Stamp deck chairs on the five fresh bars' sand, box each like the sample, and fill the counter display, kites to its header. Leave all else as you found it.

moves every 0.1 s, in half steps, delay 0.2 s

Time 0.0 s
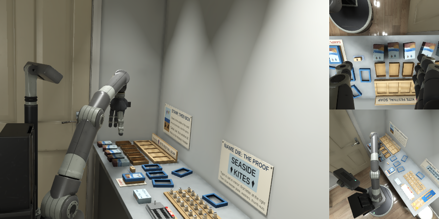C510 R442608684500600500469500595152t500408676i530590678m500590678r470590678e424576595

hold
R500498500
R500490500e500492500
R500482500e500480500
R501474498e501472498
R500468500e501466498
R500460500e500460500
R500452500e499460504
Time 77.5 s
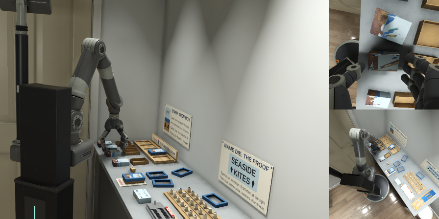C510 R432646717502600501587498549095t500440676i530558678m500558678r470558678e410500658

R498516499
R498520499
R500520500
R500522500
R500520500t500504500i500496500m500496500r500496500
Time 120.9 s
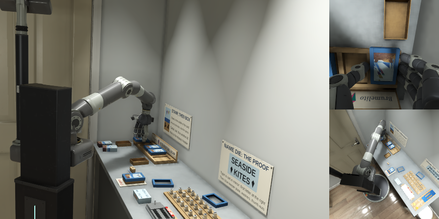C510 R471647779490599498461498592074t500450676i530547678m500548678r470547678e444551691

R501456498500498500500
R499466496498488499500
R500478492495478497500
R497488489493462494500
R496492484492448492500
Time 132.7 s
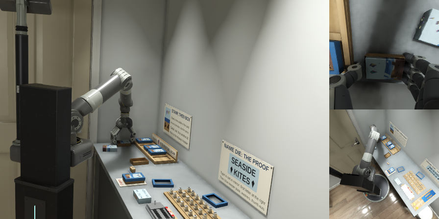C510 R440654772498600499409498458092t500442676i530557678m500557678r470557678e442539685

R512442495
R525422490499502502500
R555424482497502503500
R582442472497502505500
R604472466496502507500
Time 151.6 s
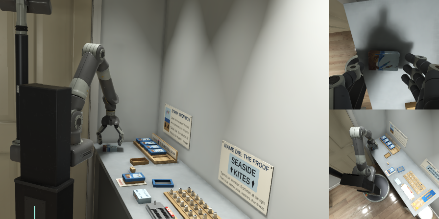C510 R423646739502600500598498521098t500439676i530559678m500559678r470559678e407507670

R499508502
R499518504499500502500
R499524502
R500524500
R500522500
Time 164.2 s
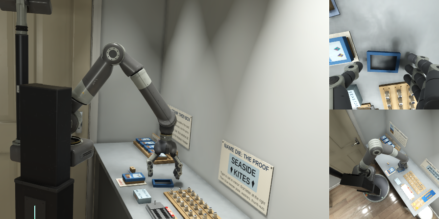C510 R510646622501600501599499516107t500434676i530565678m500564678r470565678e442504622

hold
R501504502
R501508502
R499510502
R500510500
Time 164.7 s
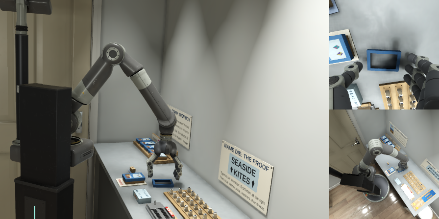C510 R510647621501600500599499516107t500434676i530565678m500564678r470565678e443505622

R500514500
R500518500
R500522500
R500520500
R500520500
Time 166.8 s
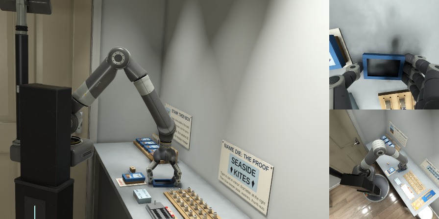C510 R511656622501600500599499516097t500437676i530557678m500557678r470557678e449509622

R498450516
R495434536499496502500
R494434567499494502500
R493446595499492504500e469484525
R491462611498490506500
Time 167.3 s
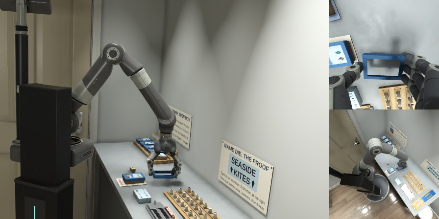C510 R510644627501600500598499517096t500438676i530557678m500557678r470557678e442504624

R489478617498490506500
R488488621499490504500
R488496621499490504500
R488502621500488506500
R489506619500488506500
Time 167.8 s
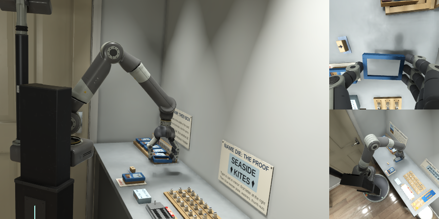C510 R507636659497600498596503526096t500438676i530557678m500557678r470557678e437503634

R489510619499490504500
R489512617499490504500
R491514603499492504500
R492512585501492502500
R493508558502494501500
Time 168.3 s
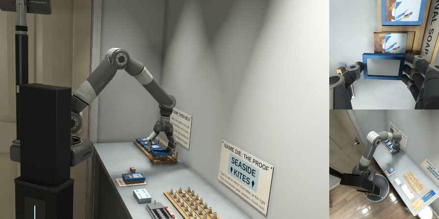C510 R504638692492600496593509536096t500438676i530557678m500557678r470557678e442510648

R497504534
R500502516
hold
hold
hold
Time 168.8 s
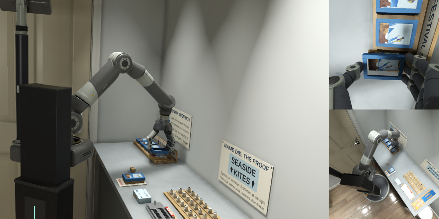C510 R503640703492600496592509539096t500438676i530557678m500557678r470557678e445515656

R497504497506500500500
R495510495511500497500
R498512493509500496500
R501512498
R500514500
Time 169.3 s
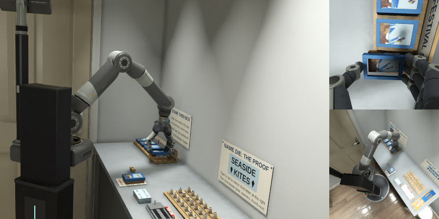C510 R502642703493600501592506539096t500438676i530557678m500557678r470557678e444514654

R500516500
R498512499e509506498
R500510500
hold
R501502502
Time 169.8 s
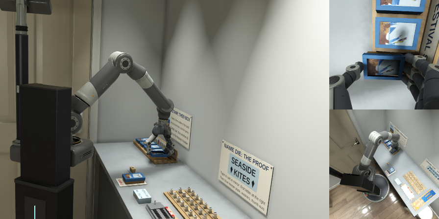C510 R502645703493600502592505539096t500438676i530557678m500557678r470557678e446515653

R503502505
R503502505498500499500
R501504502496500501500
R501508502493498502500t500505500i500497500m500497500r500497500
R500508500491498502500t500502500i500499500m500499500r500499500
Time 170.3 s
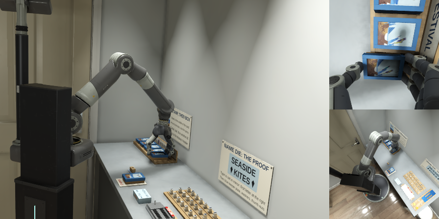C510 R503646703493600501592506539096t500437676i530557678m500557678r470557678e447516654

R500508500493500502500t500499500i500501500m500501500r500501500
R498504499496500501500t500498500i500502500m500502500r500502500
R500502500t500497500i500504500m500504500r500504500
Rt500496500i500505500m500505500r500505500
Rt500496500i500506500m500506500r500506500
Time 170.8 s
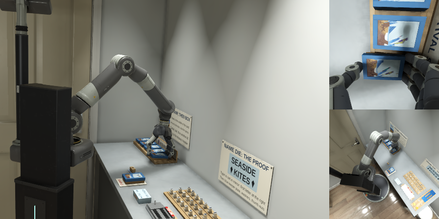C510 R503648703491600495591510540100t500435676i530558678m500559678r470559678e448518657

Rt500499500i500504500m500504500r500504500
hold
R498496499503500497500
R496480499510500480500
R495464497519500460500
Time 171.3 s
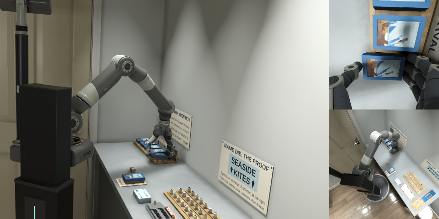C510 R503648703492600496591509540108t500433676i530564678m500564678r470564678e448519657

R491458495522500450500
R493462496522500450500
R501476502516500465500
R509490506509500482500
R516500509
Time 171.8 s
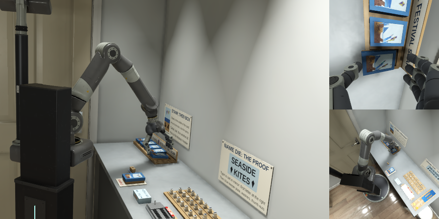C510 R502639703529595513587468538108t500433676i530564678m500564678r470564678e430504651

R517504507501500498500
R515504506
R511504505
R509504505
R507504504
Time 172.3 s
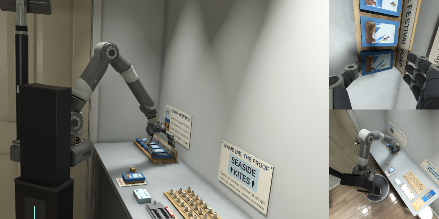C510 R506639705534593515585463537108t500433676i530564678m500564678r470564678e428504652

hold
hold
hold
R500490500t500502500i500499500m500499500r500499500
R500476500
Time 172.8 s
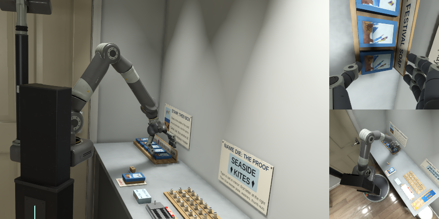C510 R508639705534593515585463537108t500433676i530564678m500564678r470564678e429505653

R494452498499500502500
R486434496499500504500t500498500i500502500m500501500r500502500
R473430493495500511500i500502500m500502500r500502500
R453436491491500518500
R430460490489500526500m500501500
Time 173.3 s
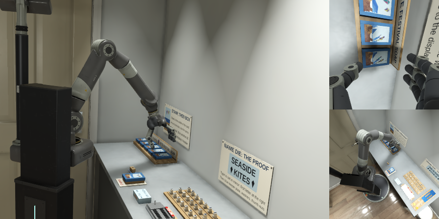C510 R505628705532594514586465537107t500434676i530565678m500564678r470565678e425501648

R415484483485500531500
R419502485485500531500
R433510488488500528500
R453512491490500520500
R471510494494500513500
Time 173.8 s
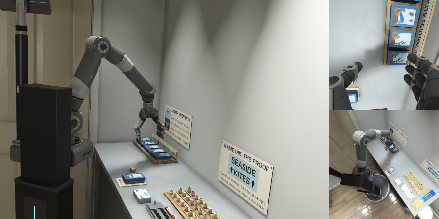C510 R485621701508600504591491539110t500433676i530565678m500565678r470566678e419497643

R486506498496500507500
hold
R500500500
hold
hold
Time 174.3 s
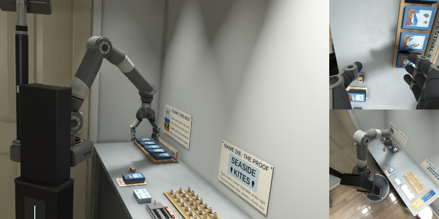C510 R480623700500600500592500540110t500433676i530565678m500565678r470566678e420498644

hold
hold
hold
hold
hold
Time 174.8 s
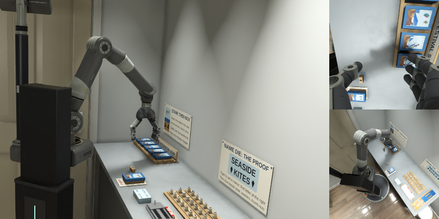C510 R480623700500600500592500540110t500433676i530565678m500565678r470566678e420498644

hold
hold
hold
hold
hold
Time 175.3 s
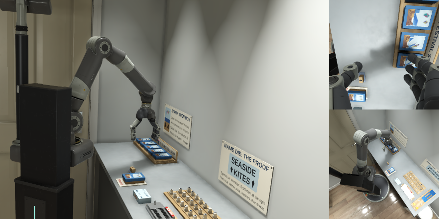C510 R480623700500600500592500540110t500433676i530565678m500565678r470566678e420498644

done
